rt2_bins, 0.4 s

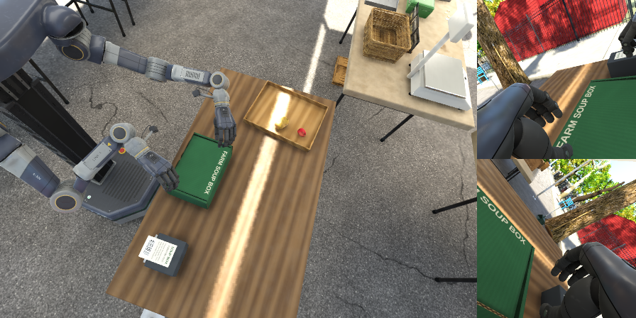R 572 -76 151, 34 -37 -86, 93 -2 38, 42, tips 15 18 125, 21 75 125, 4 75 125, -13 74 121, -27 76 109. L 670 164 153, 8 -48 -87, -63 66 -42, 40, tips 15 -19 124, 21 -73 125, 4 -74 125, -12 -74 122, -27 -76 109. Base. Camera 873 -298 1015, -10 43 -90, 93 37 7

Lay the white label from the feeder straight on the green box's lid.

0 115 57 120 93 92 108 169 128 132 127 128 126 128 128 127 128 128 127 128 128 127 128 120 119 131 121 120 109 157 128 126 128 128 129 128 128 130 128 128 128 128 128 128 128 128 128 128
